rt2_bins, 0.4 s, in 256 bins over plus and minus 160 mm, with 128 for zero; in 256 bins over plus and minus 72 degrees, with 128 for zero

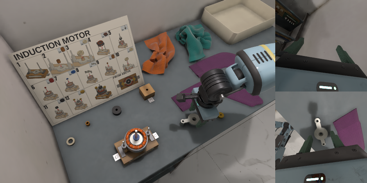R 227 -498 870, 1 1 -100, 34 -94 0, 60. L 172 197 652, 63 -16 -76, 18 98 -6, 110. Base. Camera 400 -170 1507, 8 -54 -84, -99 -15 0

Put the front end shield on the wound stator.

0 128 129 115 128 128 128 117 128 128 128 128 128 128 0 128 128 128
